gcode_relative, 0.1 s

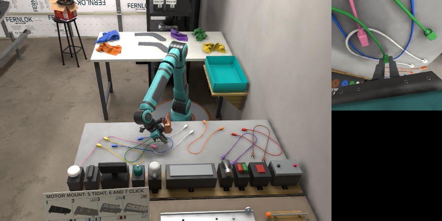R 705 -82 36, -4 57 -82, -100 -7 0, 13. Camera 1807 1 1209, -76 -6 -65, -9 100 1

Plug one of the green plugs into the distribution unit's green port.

G91 G1 X8.7 Y10.0 Z12.5 A0.0 B0.4 C-5.4 S0.1
